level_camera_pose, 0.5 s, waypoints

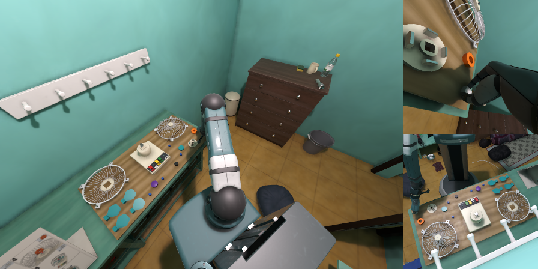R 18 855 719, 33 91 24, -57 -1 82, 6, tips 15 32 124, 15 62 125, 6 44 72. Base. Camera 1666, 0 77 64, 100 0 0
R505714430533591524443499582006t500500500i500500500m500500500 B500500500

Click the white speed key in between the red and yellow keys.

R501714428543570557421500561004t500502499i500499500m500500499
